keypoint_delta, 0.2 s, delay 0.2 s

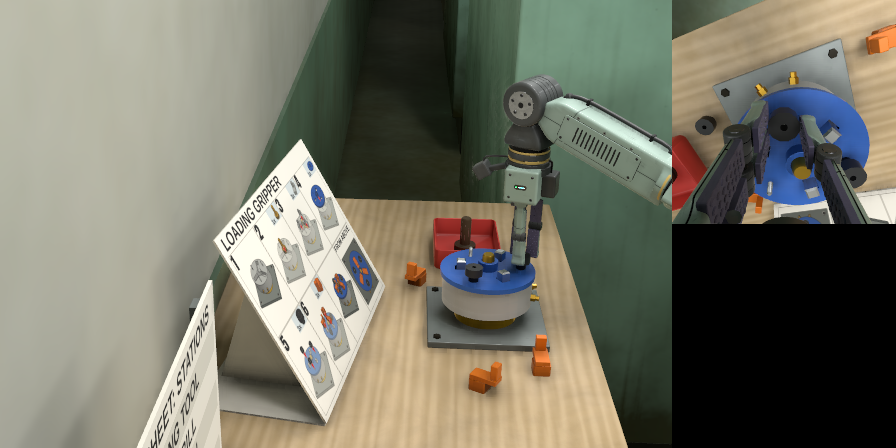R 297 664 1407, 1 100 -1, -41 0 -91, 26. Base. Camera 1656, 0 40 92, 100 0 0

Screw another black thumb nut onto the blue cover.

R500500500505500514495500486 B500500500
